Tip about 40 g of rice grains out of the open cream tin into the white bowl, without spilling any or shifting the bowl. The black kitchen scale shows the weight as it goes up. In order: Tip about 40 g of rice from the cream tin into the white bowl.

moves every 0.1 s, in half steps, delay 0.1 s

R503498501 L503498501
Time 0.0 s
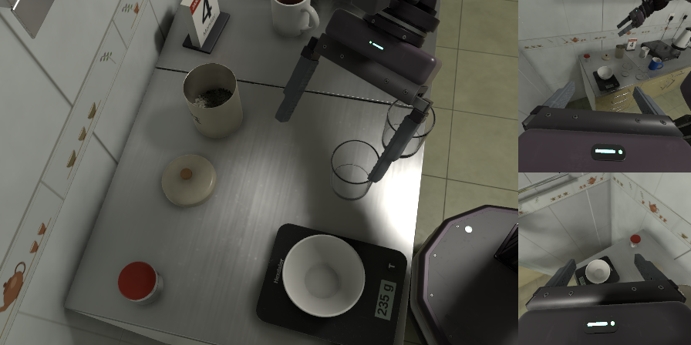C565 R511616310452565441424502565110e589585409 L589601223430543557564503577110e703608190

R500506511500504500500
R493516528500508500500
R488530549501516497500
R483542568501522497500
R477550581501526497500
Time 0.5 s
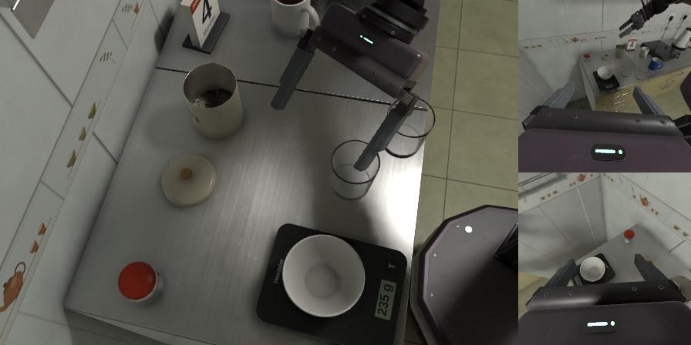C565 R507622320446566447431502573110e596585410 L589601223430543557564502577110e703608190

R473556587501530497500e541504502
R471560588503534497500e529510502
R468560587503536497500
R467560583503536497500
R468560580502536495500 L503500501
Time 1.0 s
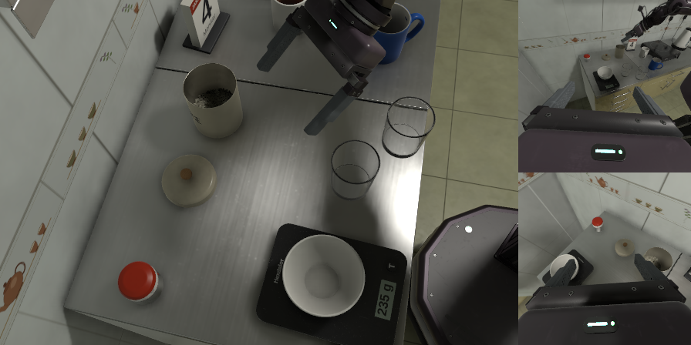C565 R498639343435569467457503590110e604586410 L589601223430543557564502577110e703608190

R470558573500538496500
R469556567501538497500e475508501
R469554561503538497500e464512501
R470550556503536497500e458512501
R470548550503536497500
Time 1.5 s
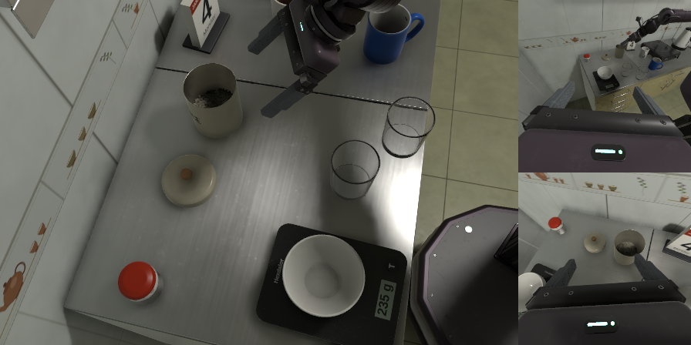C565 R489655361431572492492502600110e597588411 L589601223430543557564502577110e703608190

R469546543503536497500
R472542534501536497500
R475536524501532497500
R481526518501526497500
R488518513501520497500
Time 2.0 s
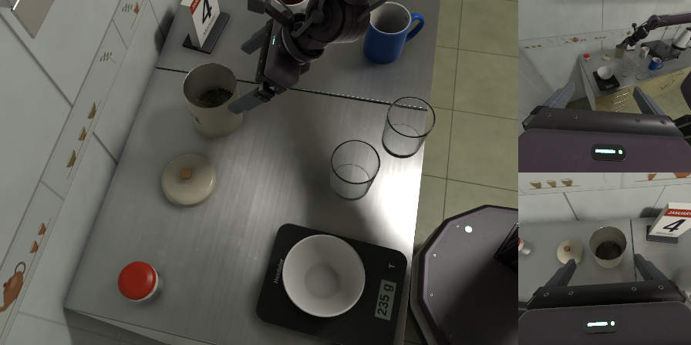C565 R481666370434574515522501597110e582590408 L589601223430543557564502577110e703608190

R494510507501512497500
hold
R503498501
Re499506498
hold
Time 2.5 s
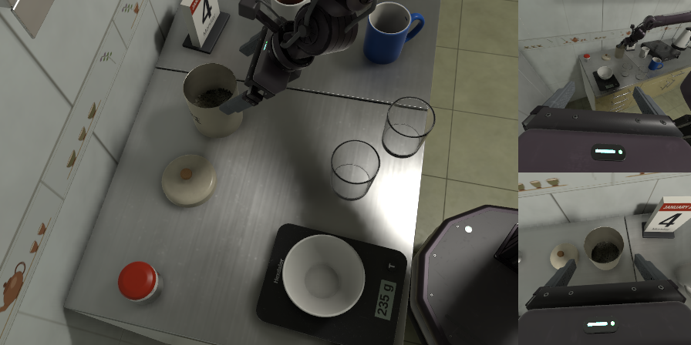C565 R480668371436575518527500596110e578590407 L589601223430543557564502577110e703608190

hold
R496504501
R486516503
R473530508
R464540511
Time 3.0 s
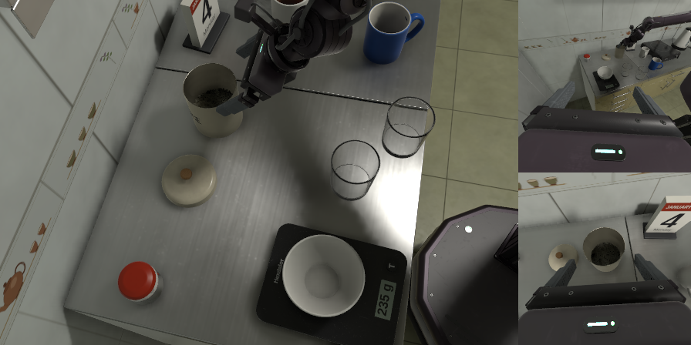C565 R476672372436575518527500596110e575591406 L589601223430543557564502577110e703608190

R462544512
R462544512e459508481
R466538511e463512482
R471530509
R479524508
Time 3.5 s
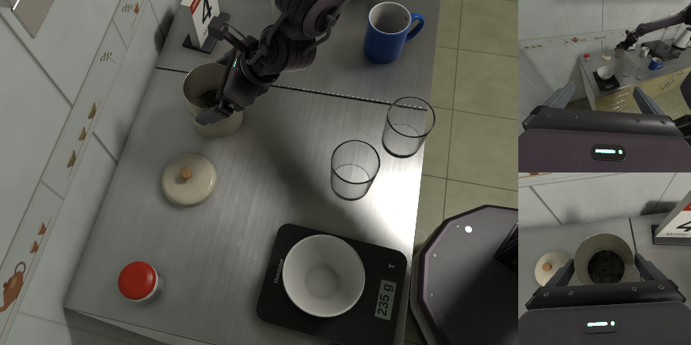C565 R466683375436575518527500596110e565592401 L589601223430543557564502577110e703608190

R485516506
R493508503
hold
hold
hold
R503498501
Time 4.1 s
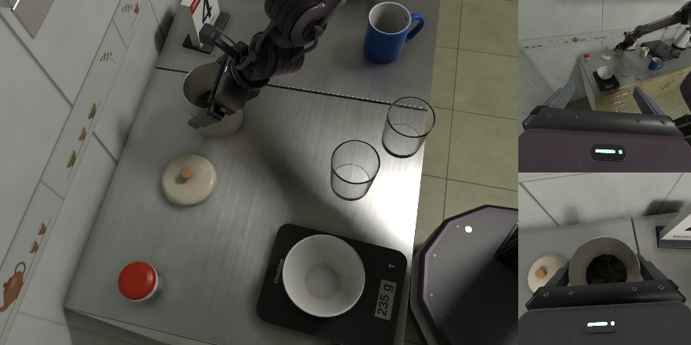C565 R463686375436575518527500596110e562592400 L589601223430543557564502577110e703608190

R503498501501500502460
R503498501501500502460
R504498499500500500460
hold
R502496499500500500460
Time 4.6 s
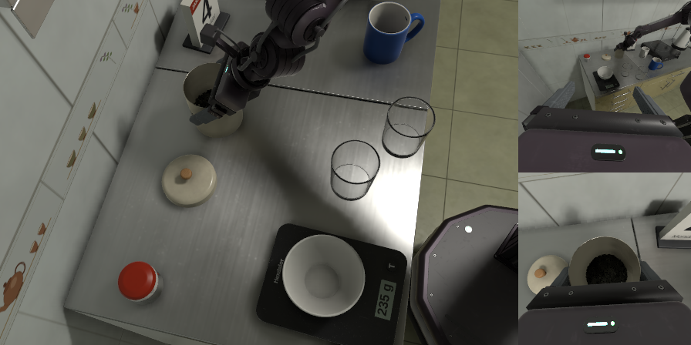C565 R463686375436574519527500596096e562592400 L589601223430543557564502577110e703608190

R503496501500500500490
R503492501500500500490
R504476499500500500490
R506452493
R512428487498494501500
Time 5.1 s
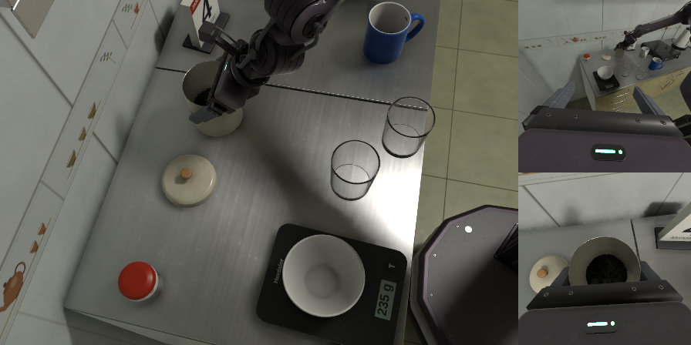C565 R463682375436575519527500596096e564592401 L589601223430543557564502577110e703608190

R521414475493484498500e547502523
R530416461490476495500
R536426448485472493500
R540444440481470490500
R542458435481470488500e521504509
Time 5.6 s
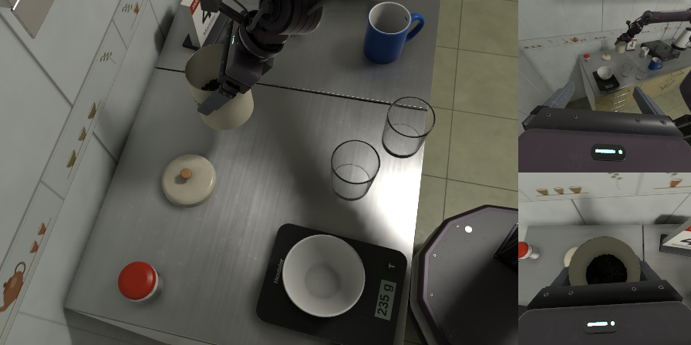C565 R471662364439579496506510599096e576591406 L589601223430543557564502577110e703609190

R547468431482472485500e510506505
R550474428481472484500e503506501
R553478425480474480500e490504497
R556484421480474480500e483504496
R557490419479476478500e478506493
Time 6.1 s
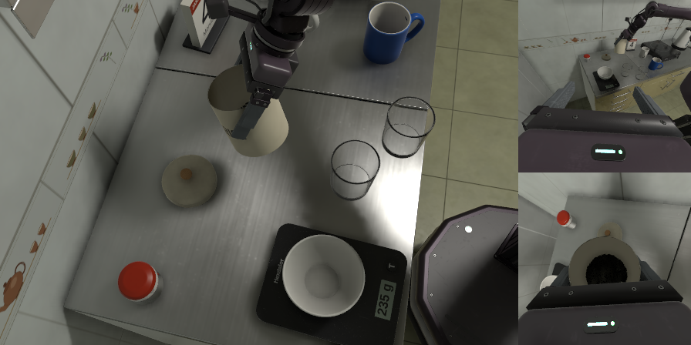C565 R484656344457584468484528595096e577593407 L589601223430543557564502577110e703609190

R559492418480478475500
R560496416482478475500
R560500416482478475500
R561502417483478472500e457504482
R562504419485480471500e454504479
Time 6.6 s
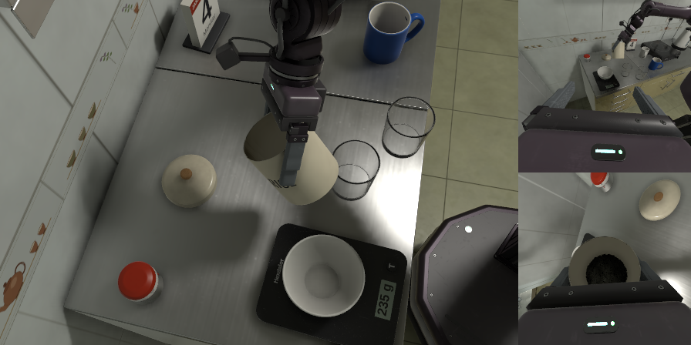C565 R500657322487584448475548584096e569593403 L589601223430543557564502577110e703609190

R561506422485482471500e453504477
R559508423484484470500e452498473
R556512426486484469500e449498466
R556514432488484468500e448500464
R550514434488486468500e446498463
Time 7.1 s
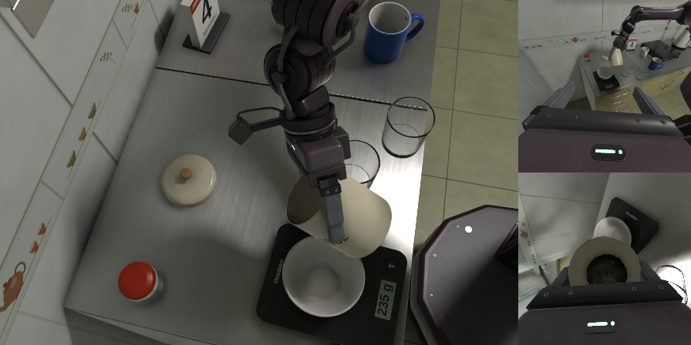C565 R515660301519576437479565573096e556593396 L589601223430543557564502577110e703608190

R550516441489486466500
R546516446489488466500
R540516453490490467500
R533518462493490469500
R526516473493492470500
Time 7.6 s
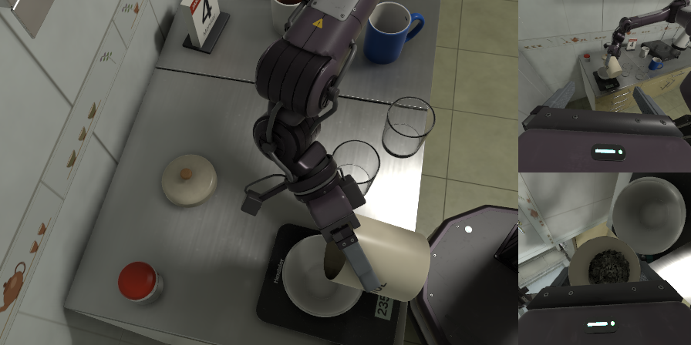C565 R526666287548559435494576565096e544593384 L589601223430543557564502577110e703608190

R519512482493496477500
R513506489496498484500
R509500495499500492500
R506496498
hold
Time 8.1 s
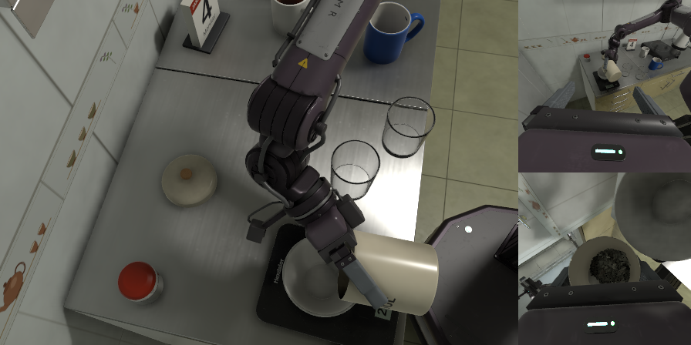C565 R528668283556551435503578562096e540594380 L589601223430543557564502577110e703608190

hold
hold
hold
hold
R504494500
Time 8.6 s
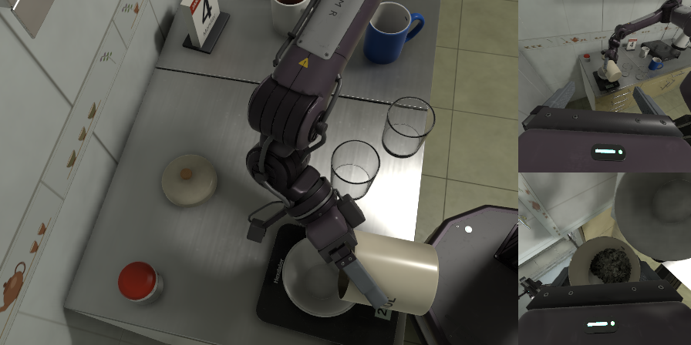C565 R528668284556551435503578563096e540594380 L589601223430543557564502577110e703608190

R505494502499500498500
hold
hold
hold
hold
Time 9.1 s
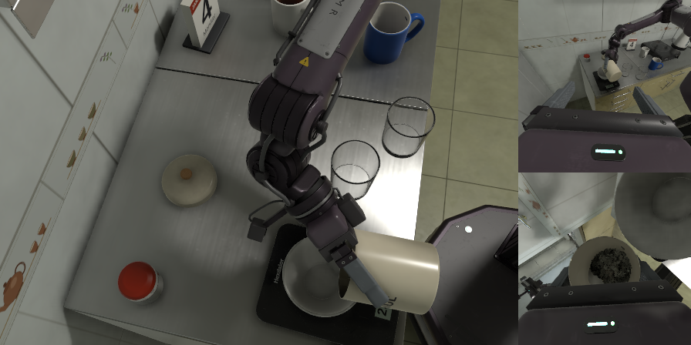C565 R529668284556550434503578562096e540594380 L589601223430543557564502577110e703608190

hold
hold
hold
hold
hold
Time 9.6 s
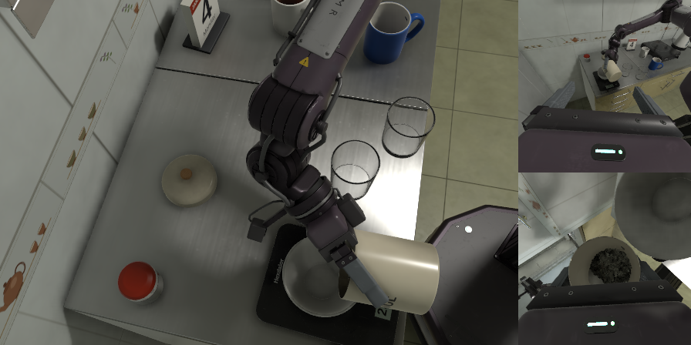C565 R529668284556550434503578562096e540594380 L589601223430543557564502577110e703608190

hold
hold
hold
R502496499499500492500
R500494500497500486500
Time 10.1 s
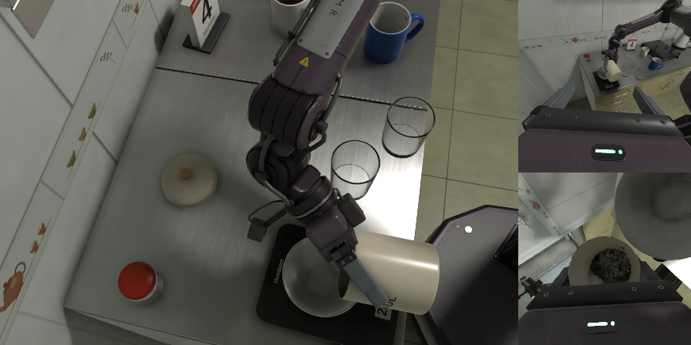C565 R528668284557549434505578562096e540594379 L589601223430543557564502577110e703608190

R496492501496500482500
R497492503495500481500
R499492503497500480500
R499492503496500484500
R500492500498500488500
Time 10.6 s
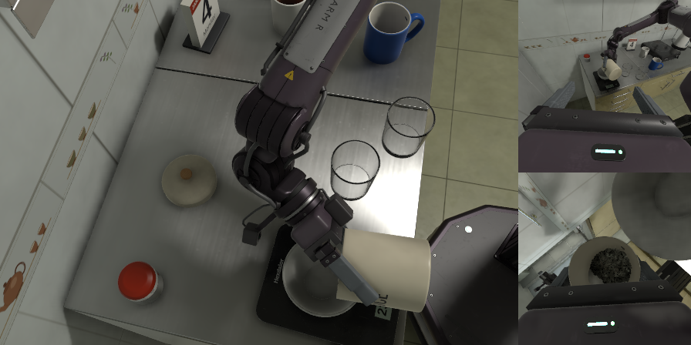C565 R527667284565536433518579559096e537595376 L589601223430543557564502577110e703608190

R496492501498500488500
R481488505495500476500
R470486507493500470500
R500500500501500504500
R534510494508500540500
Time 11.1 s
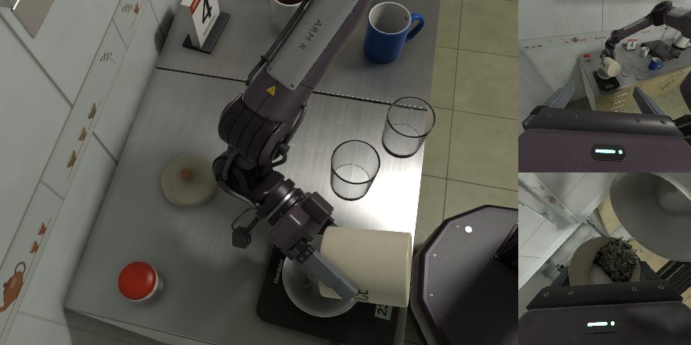C565 R523666284568527432527577558096e535596372 L588601223430543557564502577110e703608190

R537504497506500534500
R520498503502500512500
R503496501
R497498499
hold
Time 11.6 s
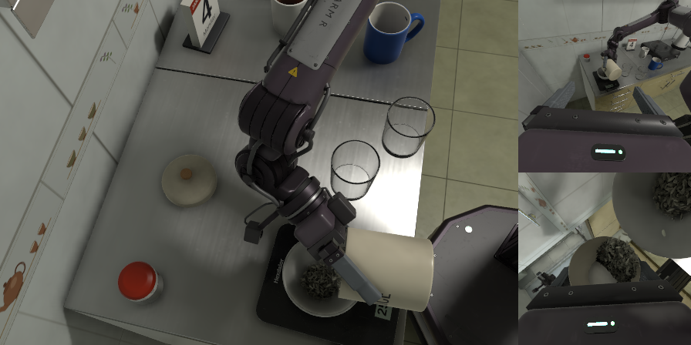C565 R527667284563540433514579560096e538594376 L589601223430543557564502577110e703608190

hold
R505494502
hold
hold
R477488502493500470500
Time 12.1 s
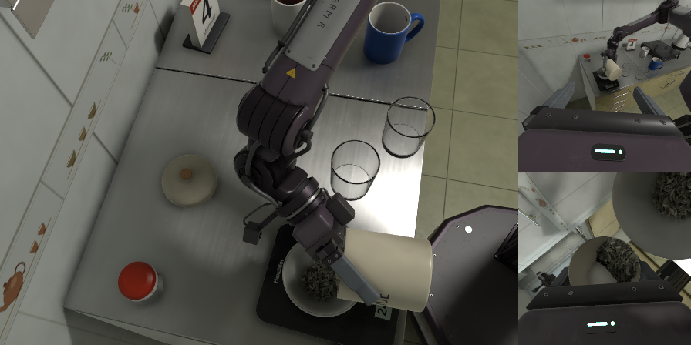C565 R528667284563540433514579560096e538594377 L589601223430543557564503577110e703608190

R460480506488500451500
R493496503498500488500
R535510496507500536500
R540504498508500538500
hold
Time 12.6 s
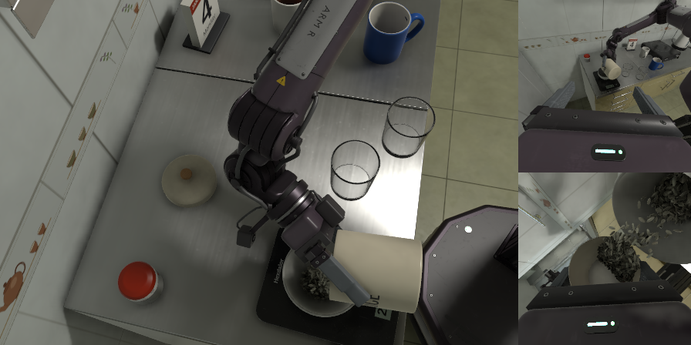C565 R527667284563539433515579560096e538594377 L589601223430543557564502577110e703608190

hold
hold
hold
hold
hold
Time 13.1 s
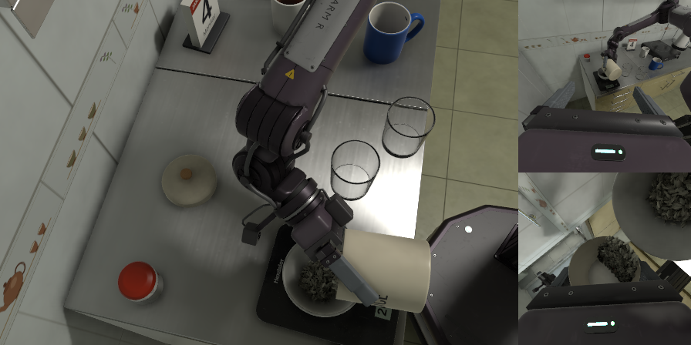C565 R527667284563540433515579560096e538594377 L588601223430543557564502577110e703608190

hold
R482488504494500479500
R466484506492500462500
R492498501499500492500
R530508493506500528500
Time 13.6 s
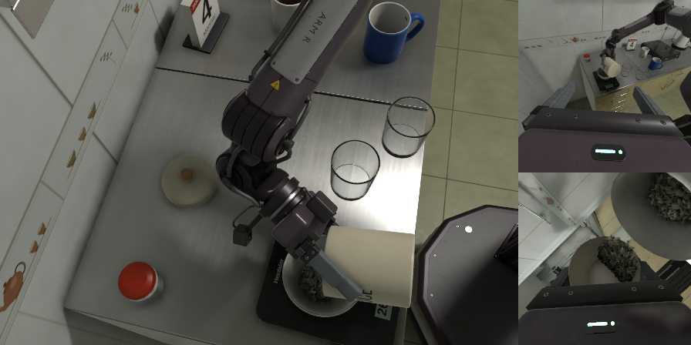C565 R523666284567530432524578558096e535595372 L588601223430543557564502577110e703608190

R535502497504500528500
hold
hold
hold
hold
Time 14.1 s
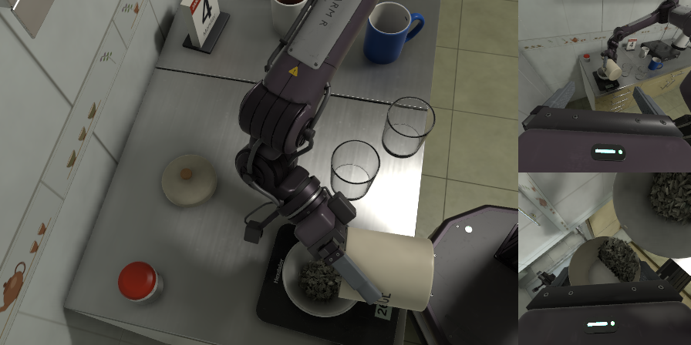C565 R528667284563540433514579560096e538594377 L589601223430543557564502577110e703608190

hold
hold
hold
R482488504496500478500
R466484506492500462500
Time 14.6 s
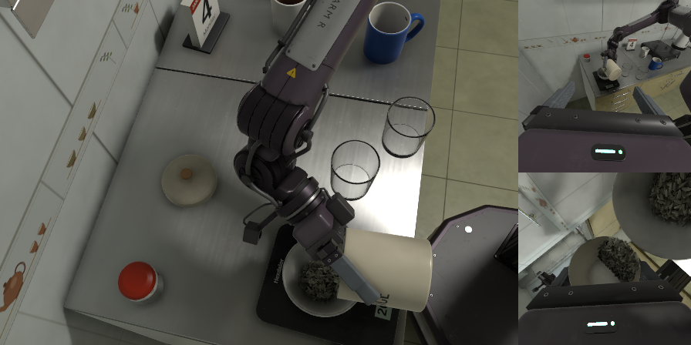C565 R526666284565534432519579559096e537595375 L589600223430543557564503577110e703608190

R492498501499500492500
R530510493506500528500
R535502497504500528500
hold
hold
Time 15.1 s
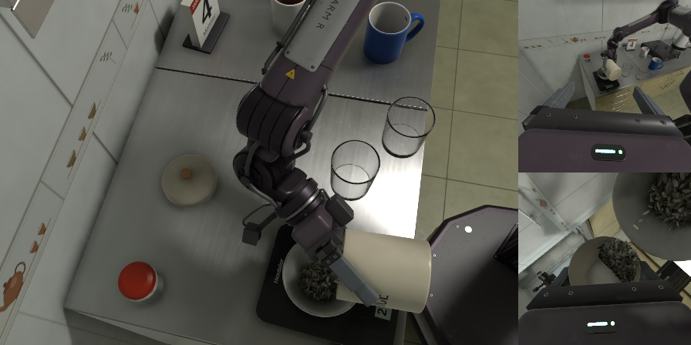C565 R528667284563540433514579560096e538594377 L589600223430543557564503577110e703608190

hold
hold
hold
hold
hold
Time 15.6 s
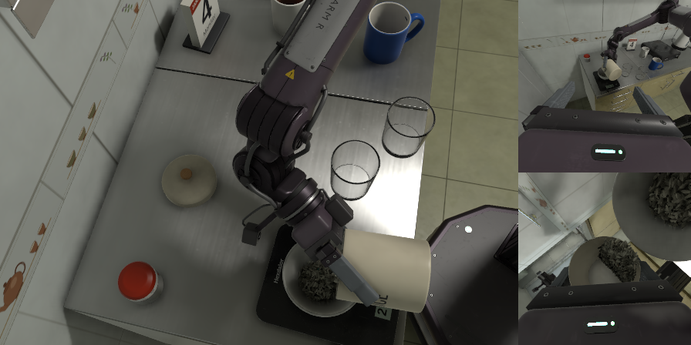C565 R527667284563539433514579560096e538594377 L589601223430543557564502577110e703608190

R482488504497500480500
R466484506494500466500
R494498500499500492500
R530508493505500526500
R533502498505500526500
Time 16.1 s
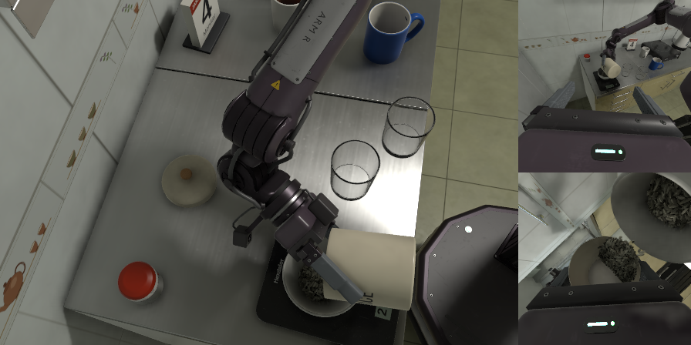C565 R525667284564537433518578559096e537594375 L588601223430543557564502577110e703608190

hold
hold
hold
hold
hold
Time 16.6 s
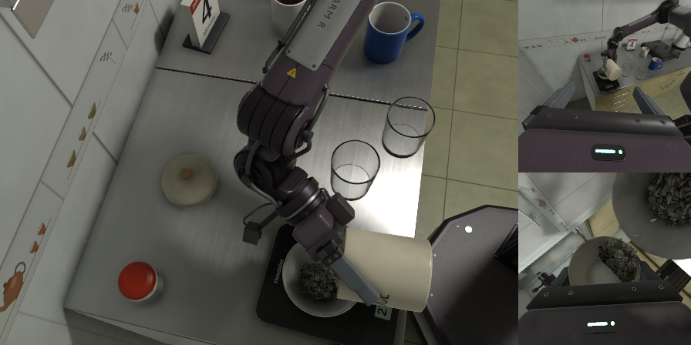C565 R527667284563540433514578560096e538594376 L589601223430543557564502577110e703608190

hold
hold
hold
R506500498501500508500
R506502498502500516500
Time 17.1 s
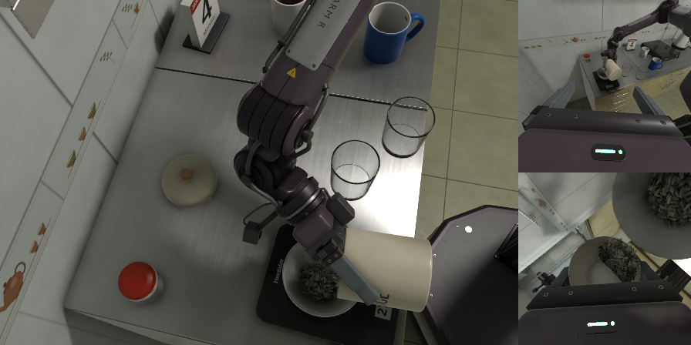C565 R528667284562542433512579561096e538594377 L589601223430543557564502577110e703608190

R506496504505500524500
R500488511507502530500
R489482521508504533500
R478476534508506533500
R471474543508510533500
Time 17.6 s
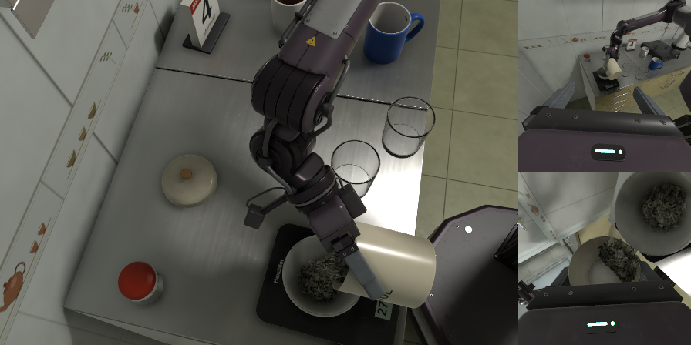C565 R525665288545562435492575566096e545593386 L589601223430543557564502577110e703608190

R467476549507512531500
R463478554509512531500
R460478558509512531500
R457478563511514530500e542508531
R455480568511514530500e543510529
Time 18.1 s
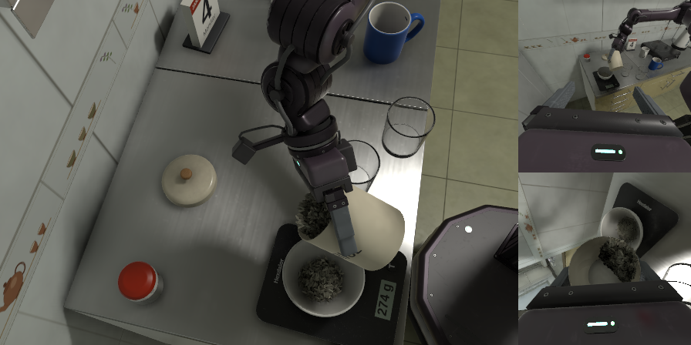C565 R513659304516577438479564574096e558594397 L589601223430543557564502577110e703608190

R451482569511514530500
R450486572513516529500
R450488576514518527500
R450488576514518527500e536506516
R448490577514520527500
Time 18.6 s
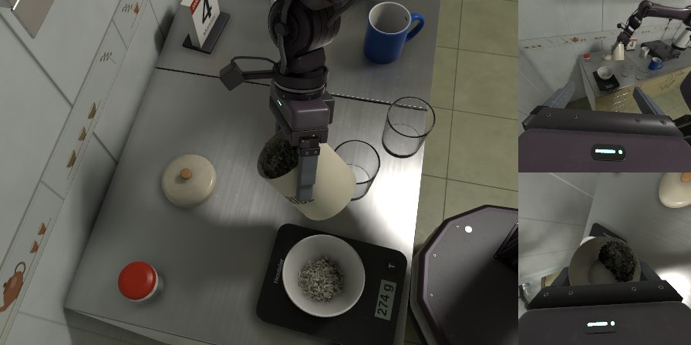C565 R499656324484584449475547585096e570595404 L589601223430543557564502577110e703608190

R448492577516520526500
R448494579517522523500
R450498576517522522500e517500506
R450502576517522522500e512502504
R451506574518524521500e513496506
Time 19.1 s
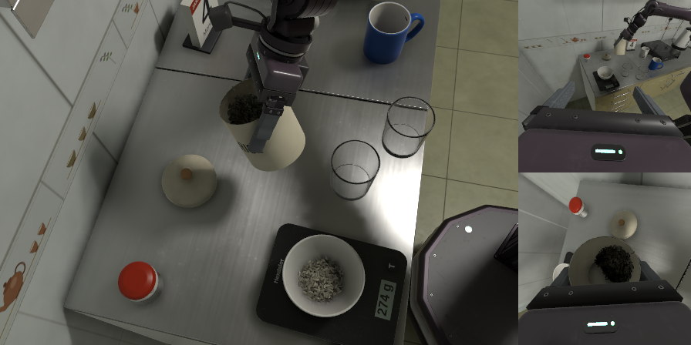C565 R484656345457584468485528595096e577595407 L589601223430543557564502577110e703608190

R454512573518526521500e508496504
R458516569520524518500e497498499
R458522565518526515500e488498496 Le497498499
R462528559518526513500e480498492 Le500498500
R468534552517526511500
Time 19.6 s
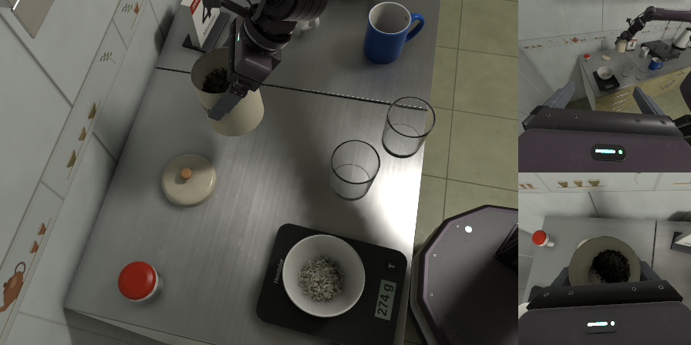C565 R471662364439579496506509599096e576594406 L589601223430543557564503577110e703608190

R473540547514526510500
R478546538512524508500
R483550530508520505500
R491552521505514502500
R495548515503510501500e470506483
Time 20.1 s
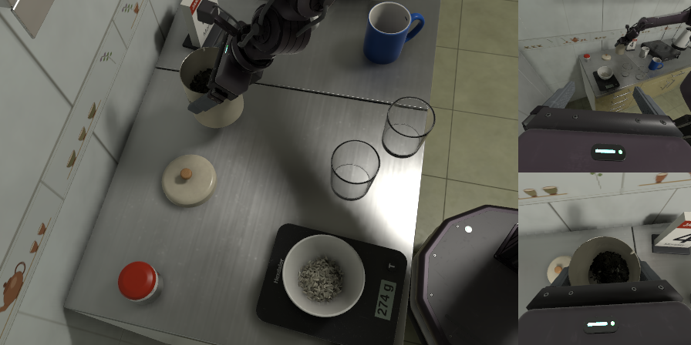C565 R464676374436575517526500597096e567593403 L589601223430543557564502577110e703608190

R498540507e477506489
R501532502e481504490
R504526500
R504516500
R504506500
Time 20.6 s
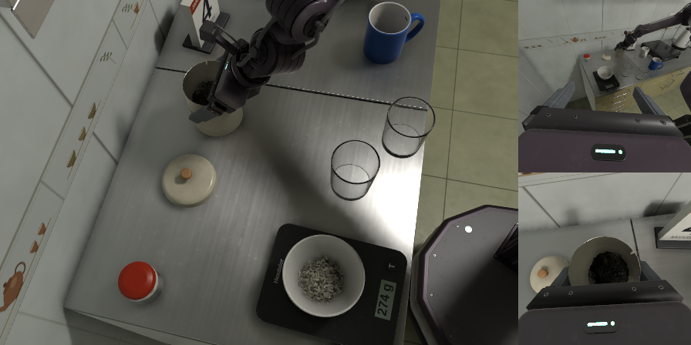C565 R463685375436574518528500596096e563594401 L589601223430543557564502577110e704608190

hold
hold
hold
hold
hold
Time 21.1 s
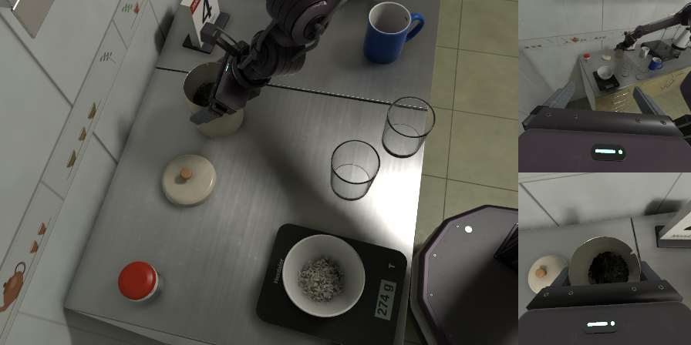C565 R463686375436575518528500596096e563594400 L589601223430543557564502577110e704608190

R502498499501500502514
hold
R504496500
hold
R506494500
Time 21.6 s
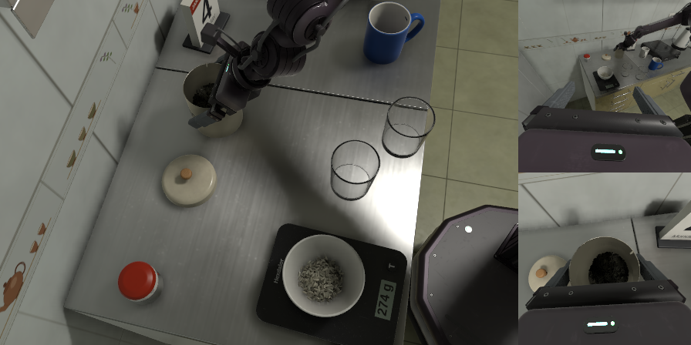C565 R463686375435574518528500596110e563594400 L589601223430543557564502577110e703608190

R516484496
R528470494
R539454490
R550444486
R558434485e553502523
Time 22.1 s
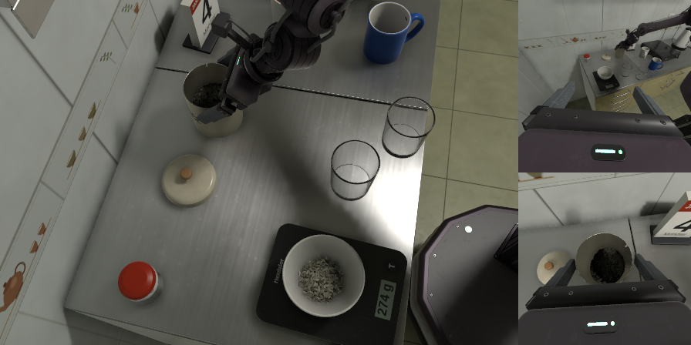C565 R471677373435574518528500596110e571592405 L589601223430543557564502577110e703608190

R562430483e555506520
R561430481e548504514
R560432484e541500512
R555438486e533500509
R546448487e522500502
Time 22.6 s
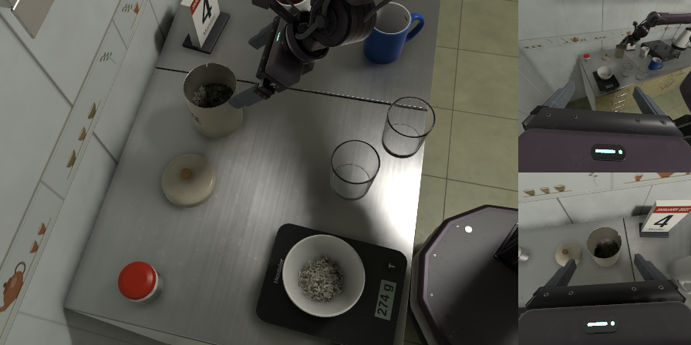C565 R487658369435574518527500596110e585593409 L589601223430543557564502577110e703609190

R534460489e512498504
R524474495
R512486498
hold
hold
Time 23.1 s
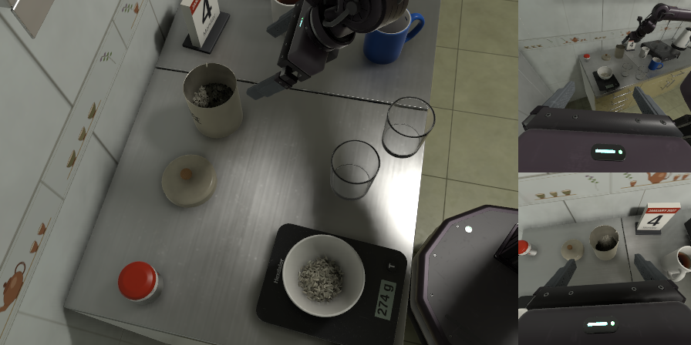C565 R492652367435574518528500596110e588593410 L589601223430543557564502577110e703608190

hold
hold
hold
hold
hold
